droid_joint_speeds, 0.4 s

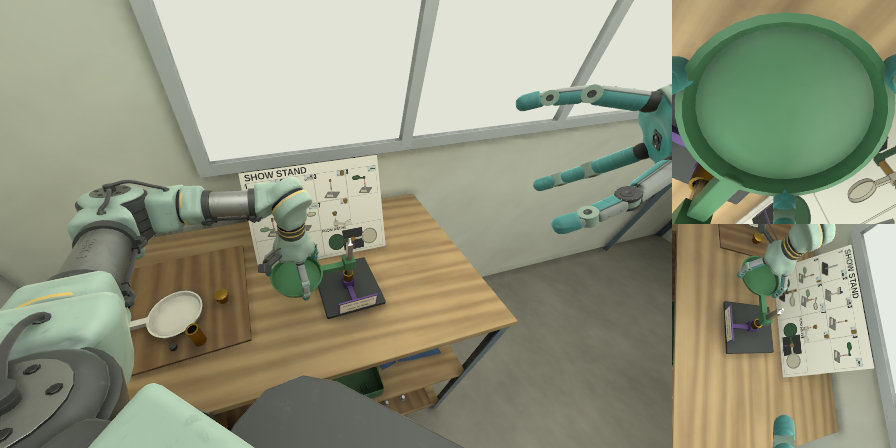R joints 81 35 -38 96 -95 106 -164, 465 -73 1352, -9 84 -54, 95 24 20, 142, tips 0 -82 147, 71 41 147, -71 41 147. L joints 70 57 -82 111 -137 105 131, 443 306 963, 0 3 -100, -35 94 3, 123, tips 0 72 147, 59 -33 147, -60 -34 147. Torso joints 477. Base. Head 25 42. Camera 103 36 1519, 67 31 -67, 42 -91 0

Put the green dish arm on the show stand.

[0.00, 0.00, 0.00, 0.00, 0.00, 0.00, 0.00, 0.00, 0.000, 0.000, 0.000, 0.000, 0.000, 0.000, 0.000, 0.000, 0.000, -0.11, -0.03, 0.00, -0.05, -0.04, -0.10, 0.03, 0.24, -0.003, 0.002, 0.000, -0.001, -0.003, 0.000, -0.001, 0.004, 0.000, 0.000, 0.000, 0.000, 0.000, 0.00, 0.00]
